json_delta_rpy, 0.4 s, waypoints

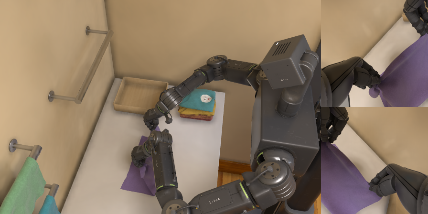R 519 -143 932, -11 -1 -99, 99 9 -11, 0, tips 12 37 103, 18 43 106, 3 41 105, -11 38 102, -24 40 91. L 524 29 932, -10 1 -100, -99 9 10, 0, tips 14 -36 105, 19 -45 106, 3 -41 106, -11 -38 103, -23 -40 92. Base. Camera 302 765 2121, 13 -65 -75, -98 -20 0

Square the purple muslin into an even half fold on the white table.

{"right": {"position": {"x": -48.3, "y": -0.5, "z": 24.0}, "rotation": {"roll": -0.6, "pitch": 4.8, "yaw": -0.1}, "thumb": {"thumb_x": 4.9, "thumb_y": 29.4, "thumb_z": -18.4}, "index": {"index_x": -2.7, "index_y": -19.3, "index_z": -9.8}, "middle": {"middle_x": 1.3, "middle_y": -10.4, "middle_z": -5.7}, "ring": {"ring_x": 0.0, "ring_y": -0.1, "ring_z": 0.0}, "little": {"little_x": 0.1, "little_y": -0.1, "little_z": -0.1}}, "left": {"position": {"x": -48.5, "y": 0.1, "z": 24.9}, "rotation": {"roll": 0.2, "pitch": 4.8, "yaw": 0.1}, "thumb": {"thumb_x": 0.8, "thumb_y": -18.4, "thumb_z": -7.1}, "index": {"index_x": -2.6, "index_y": 12.2, "index_z": -4.6}, "middle": {"middle_x": 0.7, "middle_y": 5.1, "middle_z": -2.6}, "little": {"little_x": 0.1, "little_y": 0.0, "little_z": 0.0}}}
